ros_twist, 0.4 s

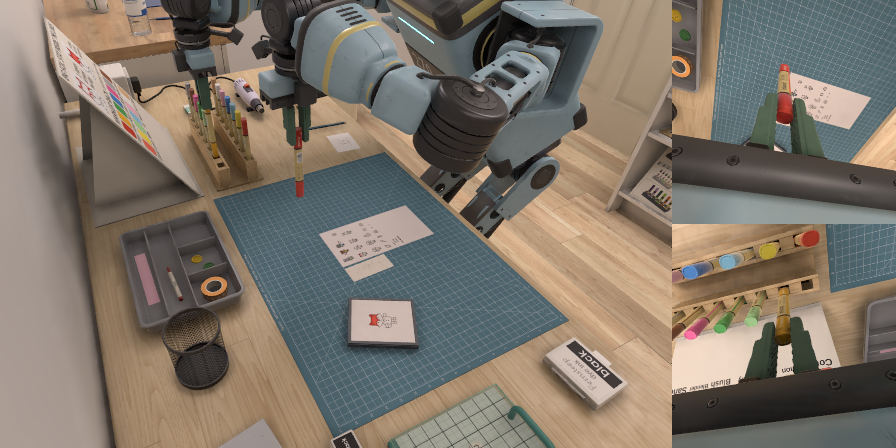R 629 -59 195, 0 0 -100, -15 99 0, 15. L 489 199 227, 0 0 -100, -97 -23 0, 15. Base. Camera 661 920 652, -25 -72 -65, -95 32 1

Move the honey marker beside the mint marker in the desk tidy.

right_twist: {linear: {x: 0.000, y: 0.000, z: -0.096}, angular: {x: 0.00, y: 0.00, z: 0.00}}
right_gripper: {position: 0.000}
left_twist: {linear: {x: 0.000, y: 0.000, z: 0.000}, angular: {x: 0.00, y: 0.00, z: 0.00}}
left_gripper: {position: 0.000}
cmd_vel: {linear: {x: 0.000, y: 0.000}, angular: {z: 0.000}}
